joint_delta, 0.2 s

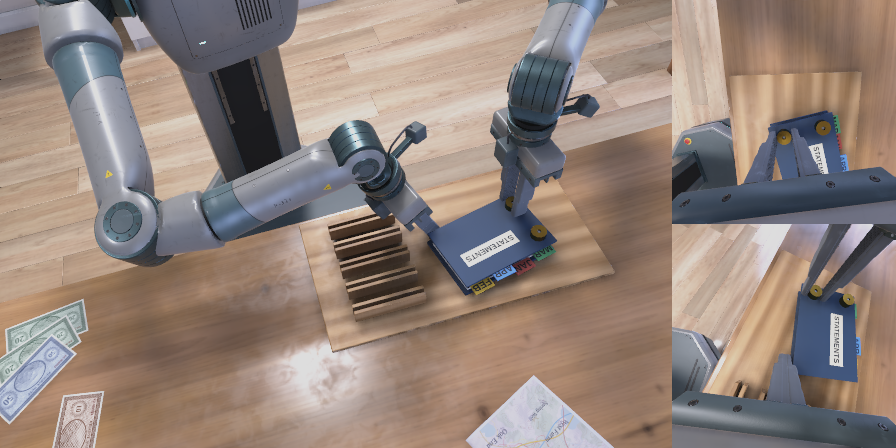R joints 69 9 -77 96 68 -75 -11, 575 162 27, 10 43 -90, 99 3 12, 0. L joints 78 49 -77 102 -98 94 137, 609 303 53, 0 0 -100, 100 -7 0, 27. Torso joints 585. Base. Camera 1074 -149 868, -57 16 -81, 41 90 -11

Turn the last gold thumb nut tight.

L500500500498500500499492 B500500500
